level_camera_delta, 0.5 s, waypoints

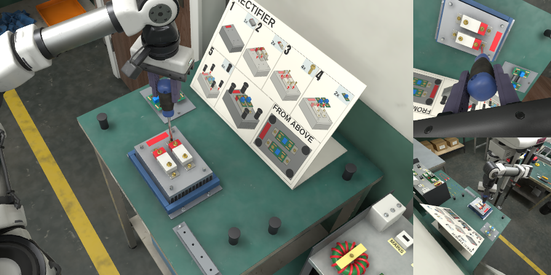R -84 664 612, -1 100 0, -93 -1 37, 33. Base. Camera 906, 0 80 60, 100 0 0

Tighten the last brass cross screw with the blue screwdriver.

R506500500501363501491 B500500500
